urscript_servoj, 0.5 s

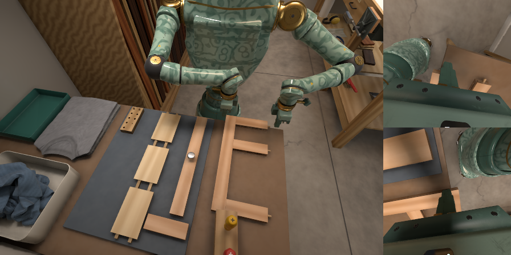R joints 83 4 -100 104 105 -102 43, 337 48 861, 0 -2 -100, -100 -3 0, 0. L joints 34 64 -49 130 95 -113 7, 338 293 843, 1 4 -100, 100 5 1, 0. Torso joints 316. Base. Camera 955 51 1569, -58 -16 -80, -22 98 -3
servoj([1.4522, 0.0631, -1.7408, 1.8124, 1.8351, -1.7795, 0.7445]) # right
rq_move(255) # right
servoj([0.6015, 1.1095, -0.8630, 2.2768, 1.6524, -1.9775, 0.1206]) # left
rq_move(255) # left
set_torso([0.316])
set_base([0.000, 0.000, 0.0000])

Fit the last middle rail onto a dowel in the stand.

servoj([1.4514, 0.0644, -1.7402, 1.8116, 1.8349, -1.7790, 0.7422]) # right
servoj([0.6032, 1.1073, -0.8640, 2.2751, 1.6538, -1.9799, 0.1217]) # left
set_base([0.051, -0.019, 0.0979])
